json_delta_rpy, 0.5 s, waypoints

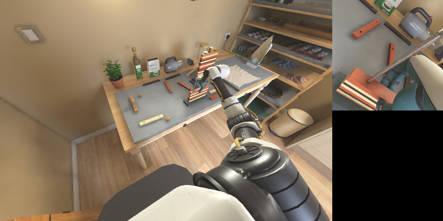R 520 -557 138, 0 -1 -100, 100 2 0, 22, tips 15 28 124, 24 65 125, 7 65 125, -10 43 56, -22 42 51. Base. Head -29 49. Camera 79 -43 666, 55 -31 -78, -48 -88 2

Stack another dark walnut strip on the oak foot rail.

{"arm": {"position": {"x": 0.3, "y": 0.0, "z": 0.2}, "grip": 0.33, "thumb": {"thumb_x": 0.0, "thumb_y": -5.1, "thumb_z": 0.0}, "index": {"index_x": 0.0, "index_y": 5.5, "index_z": 0.1}, "middle": {"middle_x": 0.1, "middle_y": 5.2, "middle_z": 0.0}, "ring": {"ring_x": 0.1, "ring_y": -2.0, "ring_z": 7.4}, "little": {"little_x": 0.0, "little_y": -1.6, "little_z": 6.7}}}
